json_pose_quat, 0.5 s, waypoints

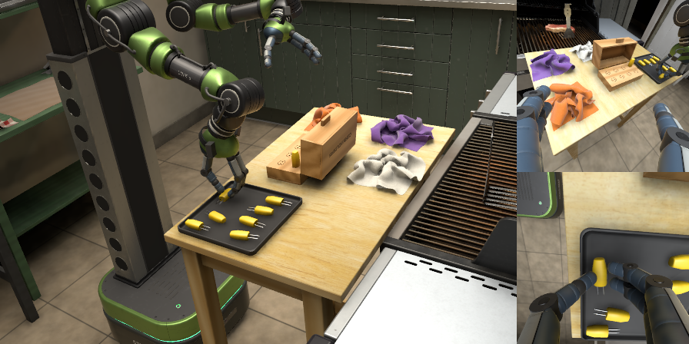R 611 -295 31, 3 -3 -100, 99 17 2, 14, tips 0 -16 145, 12 15 147, -12 15 147. L 546 141 177, 67 -55 -50, -58 -81 12, 126, tips 0 75 145, 12 -74 147, -12 -74 147. Base. Camera 1309 -1099 687, -52 69 -51, 83 54 -11
{"right": {"position": [0.611, -0.295, 0.031], "rotation": [0.021, 0.644, 0.765, -0.001], "gripper": 0.014, "thumb": [0.000, -0.016, 0.145], "index": [0.012, 0.015, 0.147], "middle": [-0.012, 0.015, 0.147]}, "left": {"position": [0.546, 0.141, 0.177], "rotation": [0.201, 0.833, -0.238, 0.457], "gripper": 0.126, "thumb": [0.000, 0.075, 0.145], "index": [0.012, -0.074, 0.147], "middle": [-0.012, -0.074, 0.147]}, "base": [0.000, 0.000, 0.000]}

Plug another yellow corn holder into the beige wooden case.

{"right": {"position": [0.617, -0.296, 0.031], "rotation": [0.013, 0.581, 0.814, -0.011], "gripper": 0.013, "thumb": [0.000, -0.016, 0.146], "middle": [-0.012, 0.015, 0.146]}, "left": {"position": [0.547, 0.141, 0.177]}}
